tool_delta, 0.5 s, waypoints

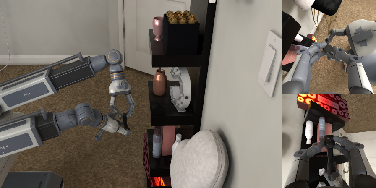R -67 760 997, 57 66 49, -66 0 75, 20, tips 0 -19 145, 12 18 146, -12 19 146. L -70 689 1006, 16 85 -51, -92 -5 -39, 11, tips 0 15 145, 12 -14 146, -12 -13 146. Camera 967, 0 50 86, 100 0 0

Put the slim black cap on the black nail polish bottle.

R500500500500500500485t500523490i500482493m500479491 L499499502488495540489t500492497i500508497m500505498
